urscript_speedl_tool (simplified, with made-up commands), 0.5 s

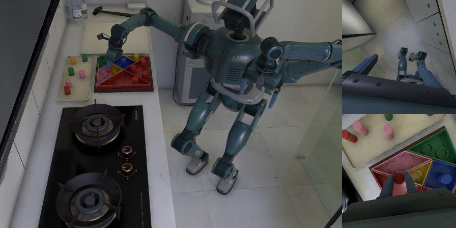R -265 924 1365, -30 95 4, 14 0 99, 29. L 363 727 911, 0 100 0, -79 0 62, 110. Base. Camera 1021, 4 67 74, 100 -6 0

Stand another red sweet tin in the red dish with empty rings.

right: speedl(in_tool([-0.128, 0.031, -0.012, 0.00, 0.00, 0.00]), a=5)
right: rq_move(195)
left: speedl(in_tool([0.000, 0.000, 0.000, 0.00, 0.00, 0.00]), a=5)
left: rq_move(0)
set_base([0.000, 0.000, 0.000])
